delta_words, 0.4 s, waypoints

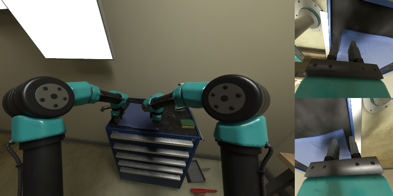R 66 501 508, 1 100 -1, -19 -1 -98, 30. L -213 506 559, 0 100 -1, 15 1 99, 30. Camera 567, 0 50 87, 100 0 0

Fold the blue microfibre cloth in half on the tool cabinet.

R down 4 ccw 1 L down 4 cw 1
